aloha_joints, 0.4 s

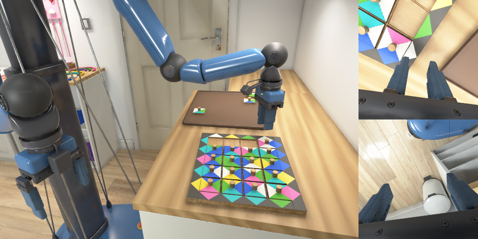R joints 8 -26 140 0 -114 -8, 258 -240 84, 0 0 -100, 0 100 0, 94. L joints 10 24 81 0 -105 29, 573 299 63, 0 0 -100, -63 78 0, 33. Torso joints 691. Base. Camera 672 -436 430, -46 77 -44, 87 48 -5
[0.169, 0.427, 1.406, 0.001, -1.833, 0.507, 0.35, 0.133, -0.453, 2.441, 0.000, -1.988, -0.133, 1.00, 0.691, 0.000, 0.000, 0.000]

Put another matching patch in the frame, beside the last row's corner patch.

[0.398, 0.410, 1.433, -0.006, -1.845, 0.635, 0.35, 0.133, -0.453, 2.441, 0.000, -1.988, -0.133, 1.00, 0.691, 0.000, 0.000, 0.000]
